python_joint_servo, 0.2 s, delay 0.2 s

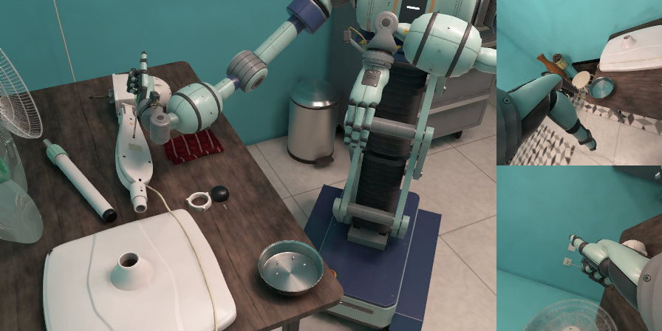R joints 47 30 -4 40 102 109 12, 474 -697 278, -2 -95 31, -100 0 -7, 0, tips 69 93 80, 22 40 61, 5 39 59, -12 36 54. L joints 92 14 -81 107 56 -99 87, 517 -42 298, 0 0 -100, -100 0 0, 96, tips 15 12 123, 21 -106 124, 4 -106 125, -13 -107 122. Torso joints 392. Camera 1496 97 982, -71 -29 -64, -38 93 0
right.servo_j([0.813, 0.523, -0.078, 0.701, 1.772, 1.908, 0.202])
right.gripper.move(0.000)
right.move_thumb(0.069, 0.093, 0.080)
right.move_index(0.022, 0.040, 0.061)
right.move_middle(0.005, 0.039, 0.059)
right.move_ring(-0.012, 0.036, 0.054)
left.servo_j([1.608, 0.252, -1.414, 1.864, 0.985, -1.720, 1.520])
left.gripper.move(0.096)
left.move_thumb(0.015, 0.012, 0.123)
left.move_index(0.021, -0.106, 0.124)
left.move_middle(0.004, -0.106, 0.125)
left.move_ring(-0.013, -0.107, 0.122)
torso.move(0.392)

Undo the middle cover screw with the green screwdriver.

right.servo_j([0.824, 0.521, -0.077, 0.674, 1.772, 1.902, 0.219])
right.move_thumb(0.064, 0.096, 0.080)
right.move_index(0.022, 0.044, 0.057)
right.move_middle(0.005, 0.043, 0.053)
right.move_ring(-0.013, 0.039, 0.049)
